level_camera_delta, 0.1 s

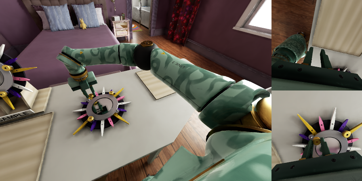R -246 393 349, 1 100 1, 87 -1 49, 24. L -382 306 -32, 1 100 -1, -37 1 93, 24. Base. Head -37 46. Camera 469, 0 72 69, 100 0 0

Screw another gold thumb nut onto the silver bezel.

R483507497500489501490 L500500500
